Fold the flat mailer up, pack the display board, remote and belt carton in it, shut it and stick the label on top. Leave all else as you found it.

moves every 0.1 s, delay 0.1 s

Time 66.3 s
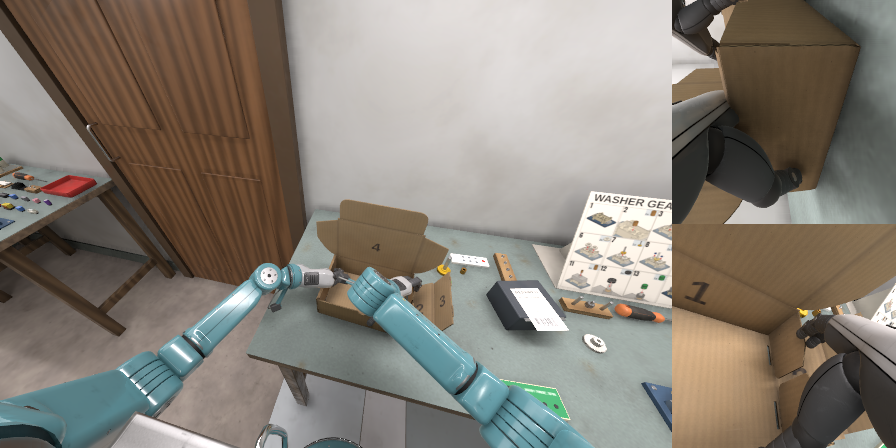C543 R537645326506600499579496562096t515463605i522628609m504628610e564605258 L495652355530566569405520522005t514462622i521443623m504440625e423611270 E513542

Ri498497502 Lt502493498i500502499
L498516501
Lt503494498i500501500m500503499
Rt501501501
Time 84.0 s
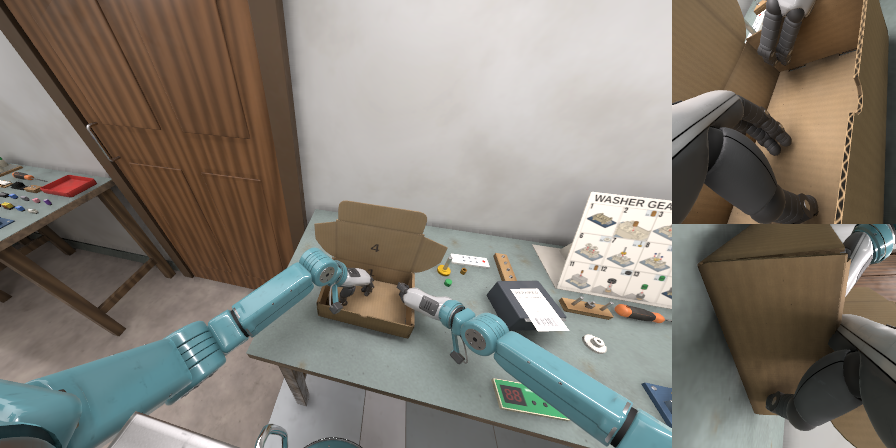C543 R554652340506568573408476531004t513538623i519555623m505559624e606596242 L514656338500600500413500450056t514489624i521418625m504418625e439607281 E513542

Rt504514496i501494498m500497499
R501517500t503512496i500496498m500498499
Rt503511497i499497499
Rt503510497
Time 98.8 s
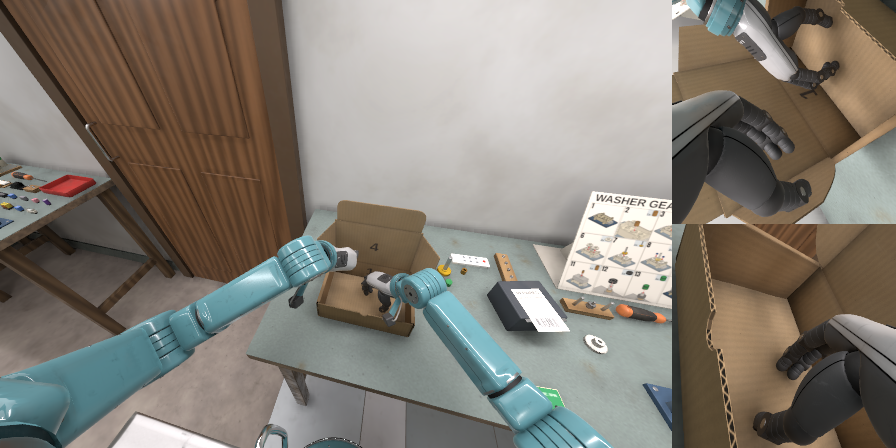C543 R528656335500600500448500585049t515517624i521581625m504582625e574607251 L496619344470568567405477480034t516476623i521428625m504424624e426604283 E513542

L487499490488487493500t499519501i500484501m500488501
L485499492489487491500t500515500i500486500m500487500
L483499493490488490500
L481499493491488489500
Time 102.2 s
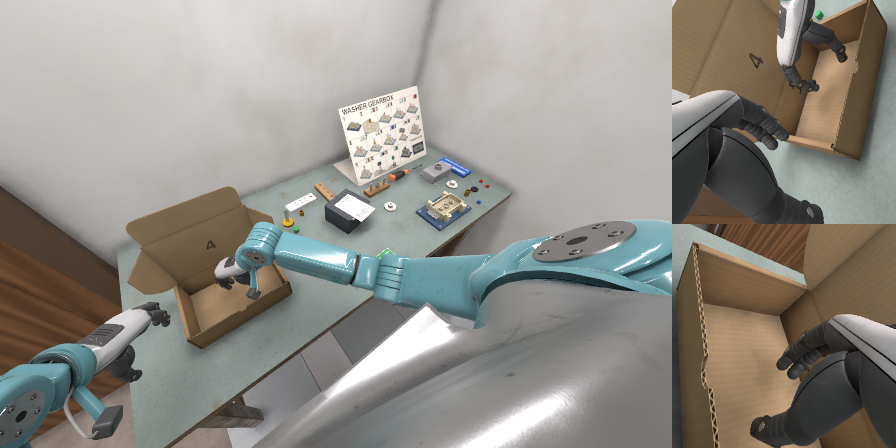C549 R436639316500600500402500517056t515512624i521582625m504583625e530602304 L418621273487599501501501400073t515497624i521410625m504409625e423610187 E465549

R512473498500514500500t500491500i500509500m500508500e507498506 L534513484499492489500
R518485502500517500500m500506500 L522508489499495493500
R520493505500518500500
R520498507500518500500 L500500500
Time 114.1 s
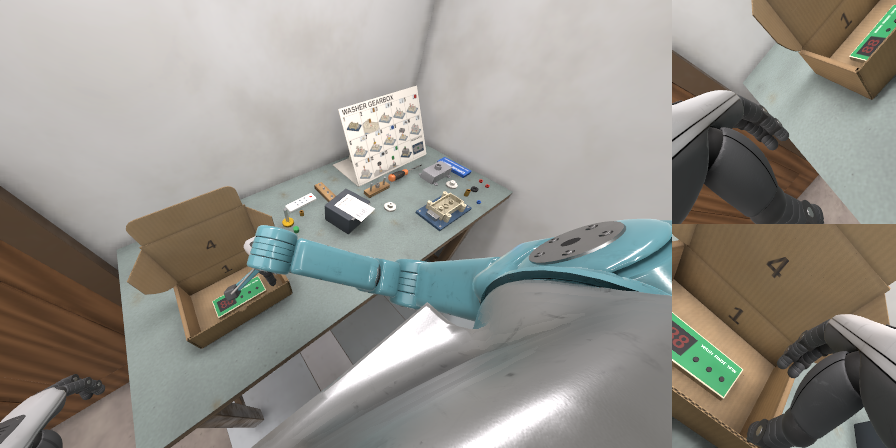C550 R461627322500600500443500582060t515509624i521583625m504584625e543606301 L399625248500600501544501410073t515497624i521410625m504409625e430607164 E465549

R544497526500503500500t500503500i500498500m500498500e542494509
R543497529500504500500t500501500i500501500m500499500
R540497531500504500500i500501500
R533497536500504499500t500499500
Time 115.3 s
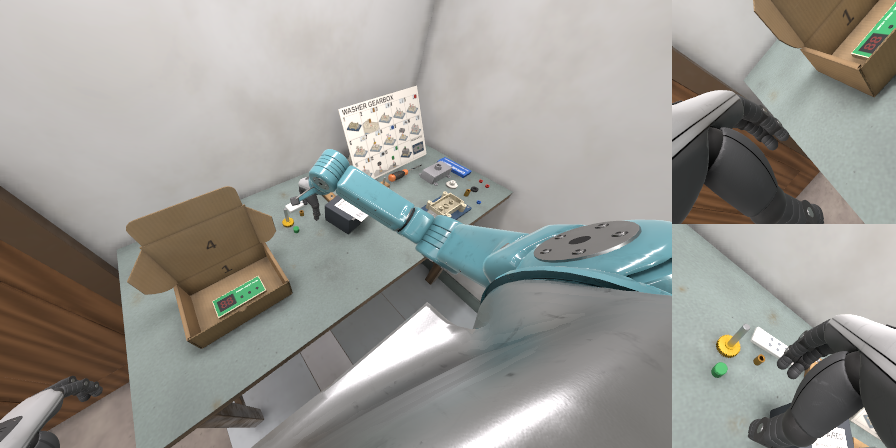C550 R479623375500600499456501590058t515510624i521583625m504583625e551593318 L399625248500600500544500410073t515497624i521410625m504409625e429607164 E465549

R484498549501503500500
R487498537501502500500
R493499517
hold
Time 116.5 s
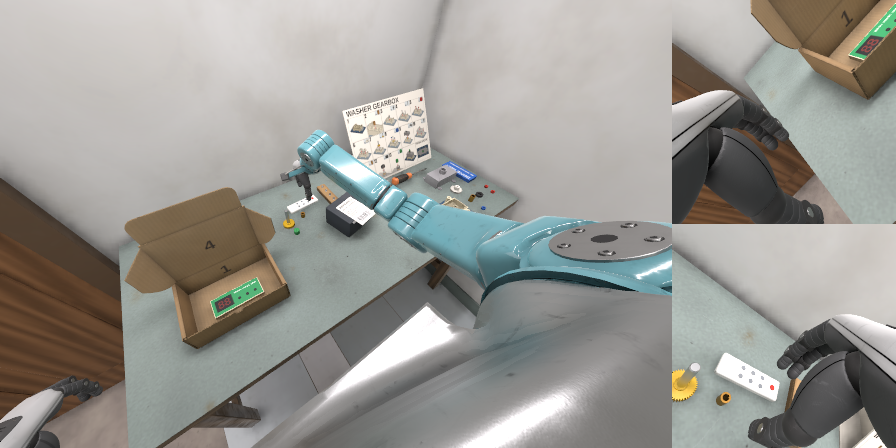C549 R474623391500600500459500591058t515510624i521583625m504583625e540586323 L399625248500600500544500410073t515497624i521410625m504409625e429607165 E465549

B502443543
B502441545
B502444543
B502452537
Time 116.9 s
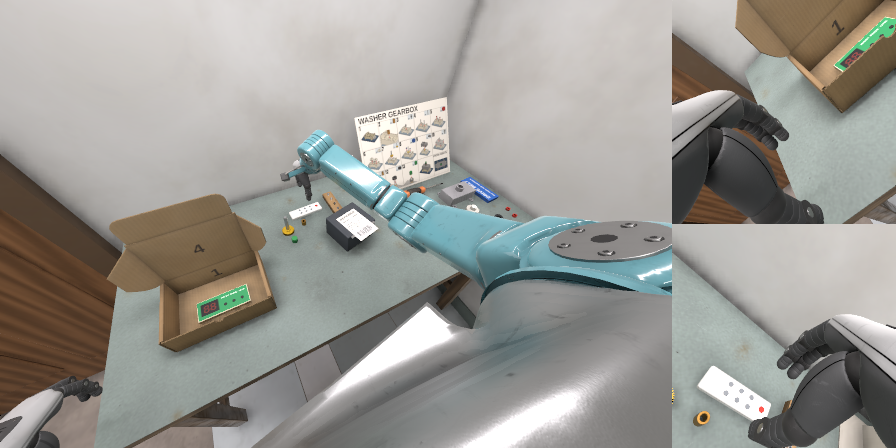C550 R474623390500600500459500591058t515510624i521583625m504583625e539586323 L399624248500600500544500410073t515497624i521410625m504409625e429607164 E465549

B502463529
B501476519
B500489509
hold
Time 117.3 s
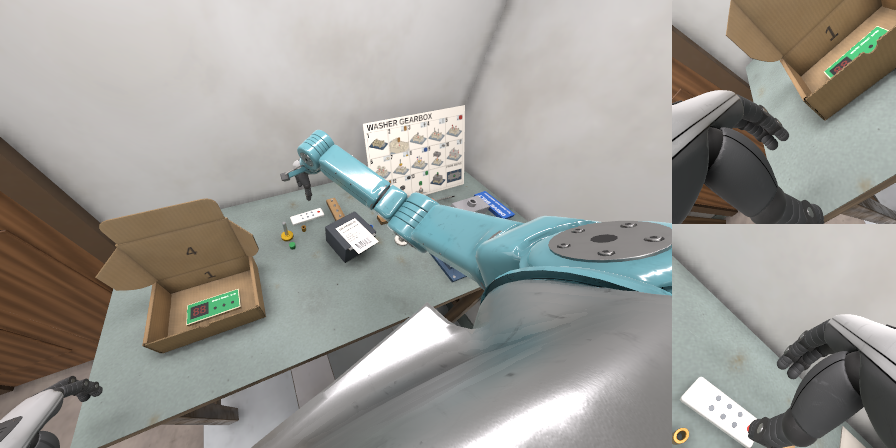C550 R474623390500600500459500591058t515510624i521583625m504583625e540586323 L399624248500600500544500410073t515497624i521410625m504409625e429607164 E465549

hold
hold
hold
hold
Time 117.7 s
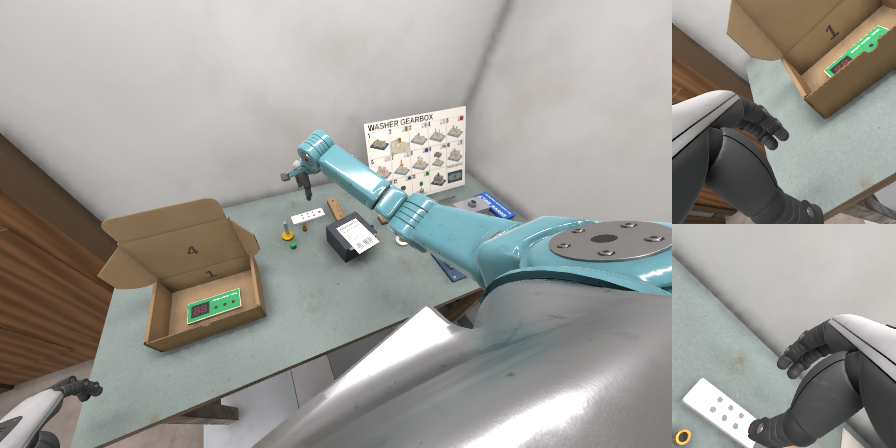C550 R474623390500600500459500591058t515510624i521583625m504583625e540586323 L399625248500600500544500410073t515497624i521410625m504409625e429607164 E465549

hold
hold
R499513500
R499527500500501500500
R498533500
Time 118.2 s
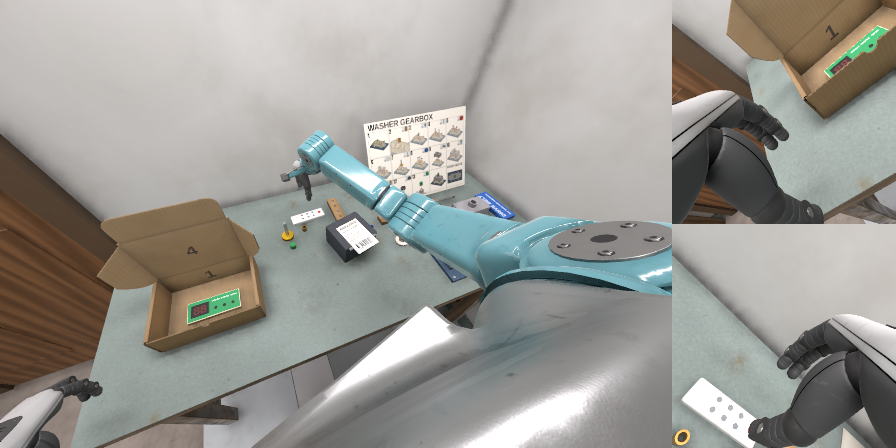C550 R474627390500600500460500591058t515510624i521583625m504583625e539588322 L399625248500600500544500410073t515497624i521410625m504409625e429607164 E465549

R498530501
R499519500500501500500
hold
hold
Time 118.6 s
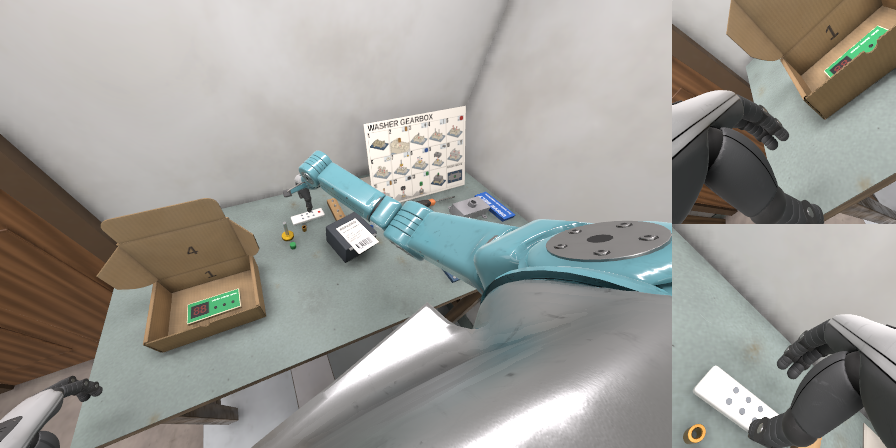C550 R473637391500600500461500592058t515510624i521583625m504583625e538589320 L399625248500600500544500410073t515497624i521410625m504409625e429607164 E465549

R500500500
R500503501
R500513501
R499524500
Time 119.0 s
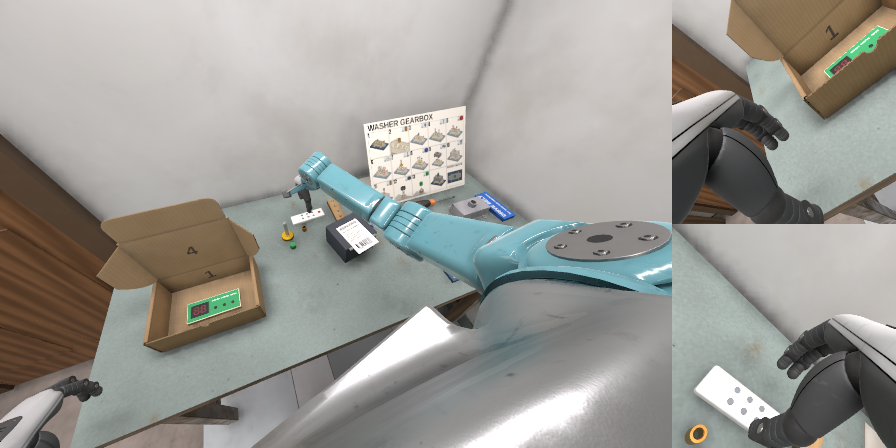C550 R473638391500600500461500592058t515510624i521583625m504583625e537590320 L399625248500600500544500410073t515497624i521410625m504409625e429607164 E465549

R500529500
R500527500500501501500
R500524500
R500521500
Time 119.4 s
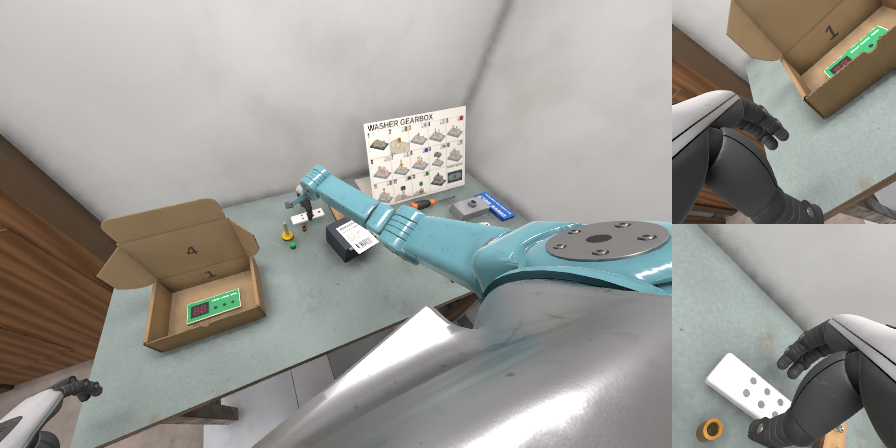C550 R473649391500600500462500592058t515510624i521583625m504583625e534591318 L399625248500600500544500410073t515497624i521410625m504409625e429607164 E465549

R500513500
hold
hold
Rt500503500i500497500m500497500
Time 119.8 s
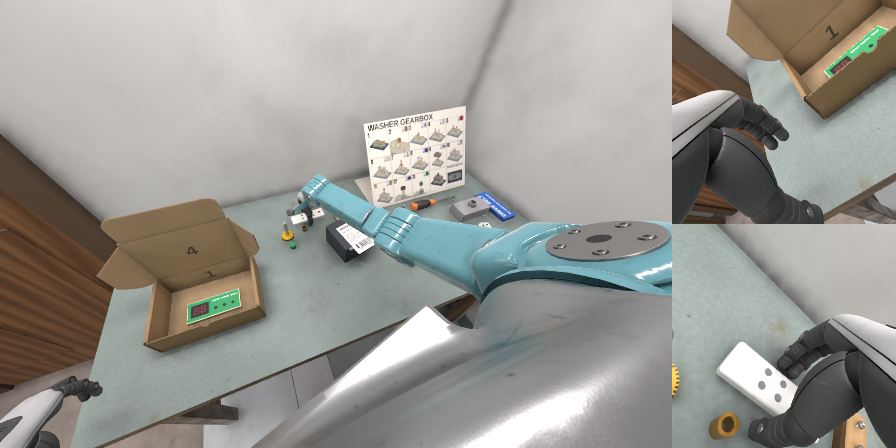C550 R473654391499600500462500592058t515510624i521583625m504583625e533591317 L399625248500600500544500410073t515497624i521410625m504409625e429607164 E465549

Rt500508500i500492500m500492500
Rt500512500i500488500m500488500
Rt500511500i500489500m500489500
Rt500503500i500498500m500499500
Rt500507498i500497499m500499499
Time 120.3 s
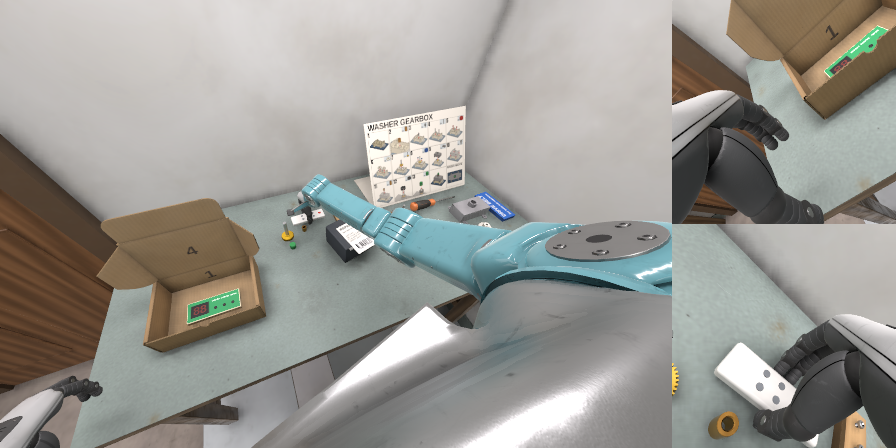C550 R473654391499600500462500592038t515520625i521572625m504572626e533591317 L399625248500600500544500410073t515497624i521410625m504409625e429607164 E465549

Rt501512497i500494498m500497498
hold
Rt500511498i500492499m500494499
hold
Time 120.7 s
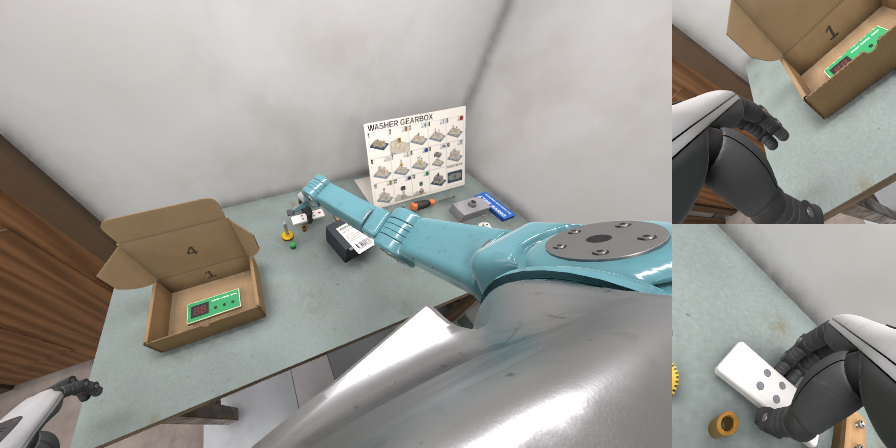C550 R473654391500600500462500592036t516522624i521572625m504573625e533591317 L399625248500600500544500410073t515497624i521410625m504409625e429607164 E465549

hold
Rm500495499
hold
R500496500
R500477500
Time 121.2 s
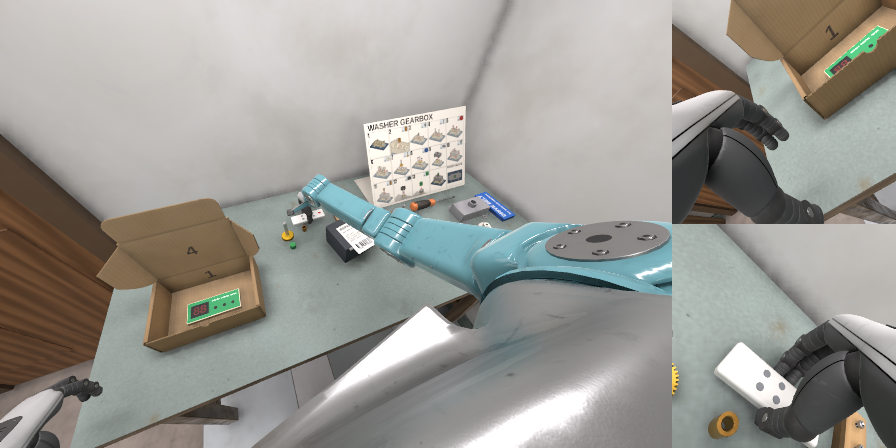C550 R473654391499600500462500592036t515521624i521572625m504572625e533591317 L399625248500600500544500410073t515497624i521410625m504409625e429607164 E465549

R500456500
R500445497
R501447492
R502458477e518501502
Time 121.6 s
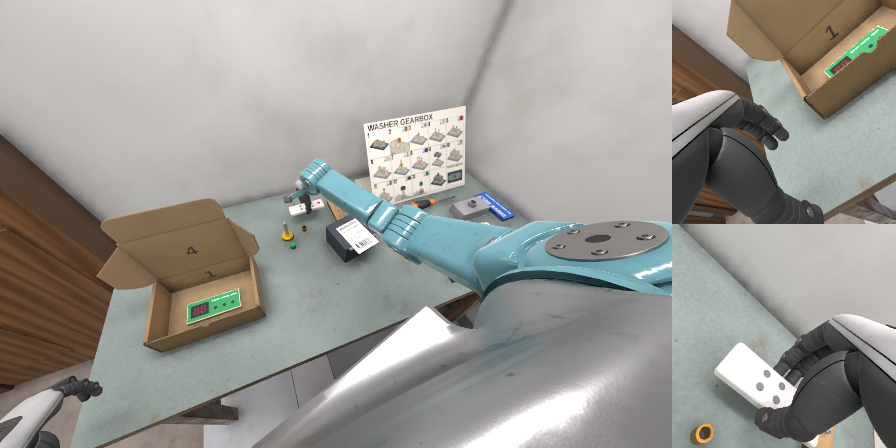C550 R473638390499600500462500592036t515521624i521572625m504572625e537590319 L399625248500600500544500410073t515497624i521410625m504409625e429607164 E465549

R503472461
R504487449
R505496445
R505500444
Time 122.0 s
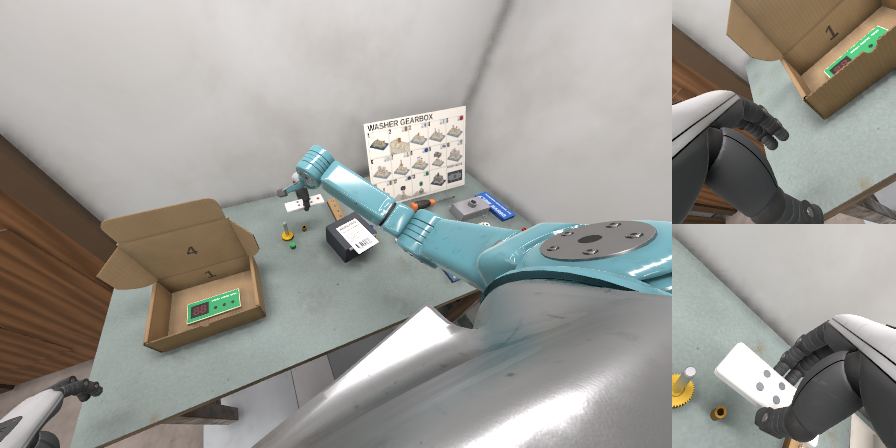C550 R475625373499600501462499592036t515521624i521572625m504572625e548596315 L399625248500600500544500410073t515497624i521410625m504409625e429607164 E465549

R505501444500501499500
R504501444
R504501443
R503501443
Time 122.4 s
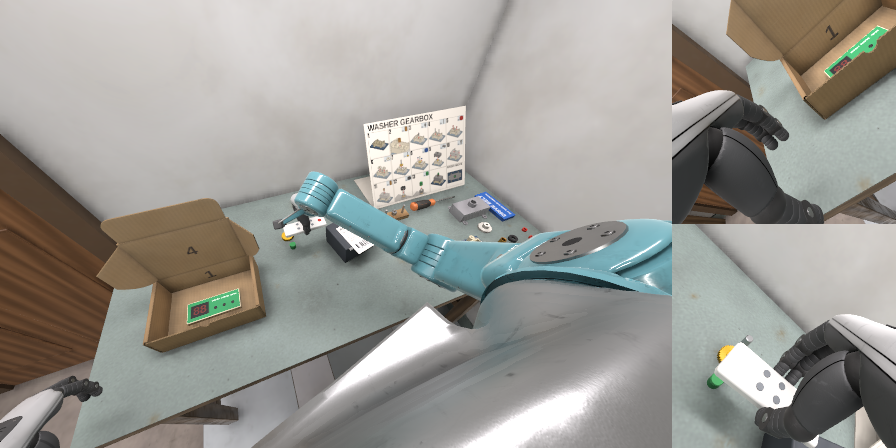C550 R477625352500600501463499593036t515521624i521572625m504572625e552601308 L399625248500600500544500410073t515497624i521410625m504409625e429607164 E465549

R501501443e503512480
R494502445499501500500e494511481
R484502448
R470502456
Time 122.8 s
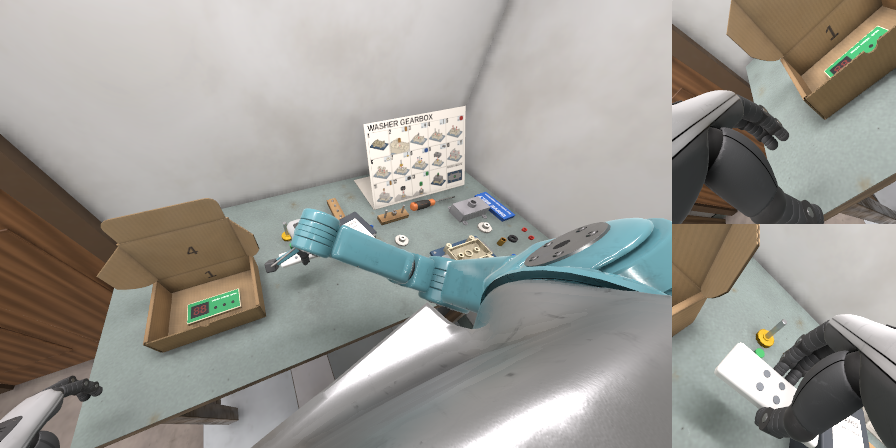C550 R476625326499600501463499593036t515521624i521572625m504572625e551608297 L399625248500600500544500410073t515497624i521410625m504409625e429607164 E465549

R459503465
R452503474
R448503480499501500500e451495490
R446504486e452491492
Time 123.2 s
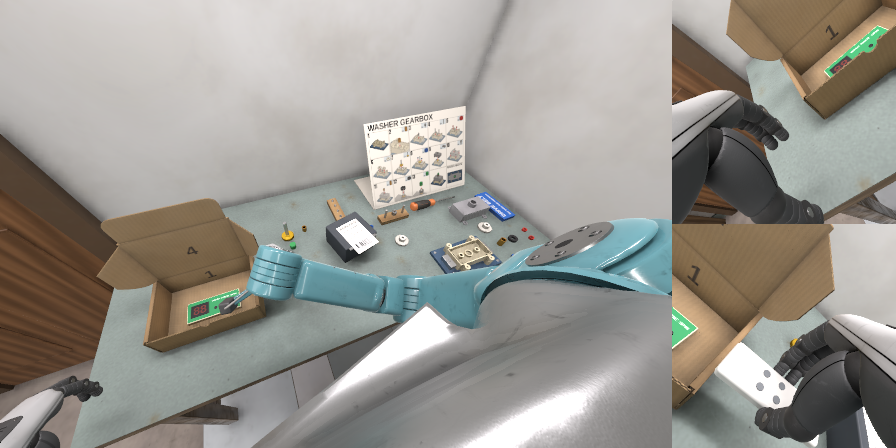C550 R462626312500600500464500593036t515521624i521572625m504572625e537609292 L399625248500600500544500410073t515497624i521410625m504409625e429607164 E465549

R445505490e454486498
R445505495e456478508
R445506499e457470515
R445507501e457465513
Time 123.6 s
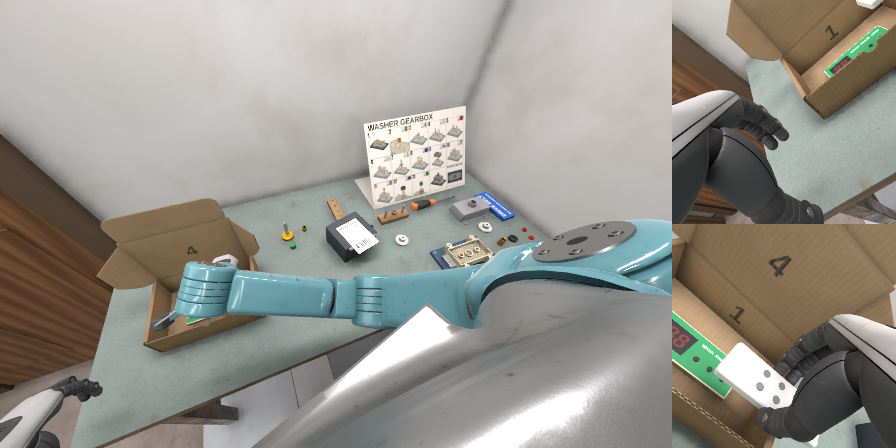C550 R438628308501600500465500594036t515521624i521572625m504572625e516603292 L399625248500600500544500410073t515497624i521410625m504409625e429607164 E465549

R449507502e459464507
R468504503e475476503
Re492491502
hold
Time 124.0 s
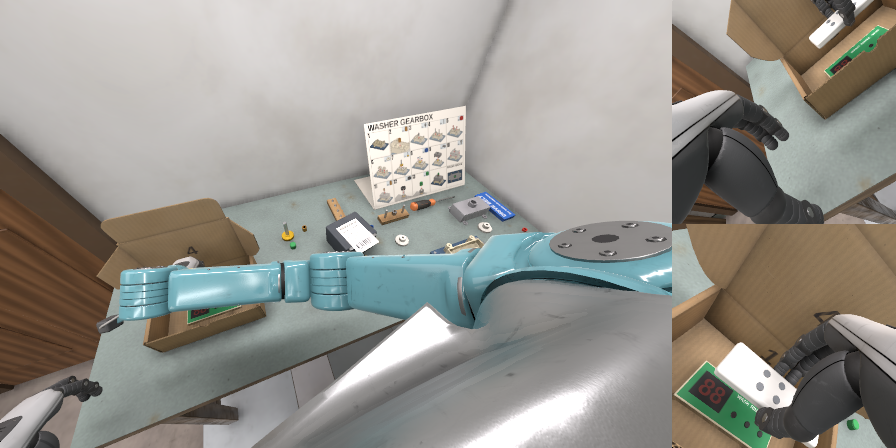C549 R418631308501600500465500594036t515521624i521572625m504572625e500589295 L399625248500600500544500410073t515497624i521410625m504409625e430607164 E465549

hold
R500501500
hold
R500509500e500500501
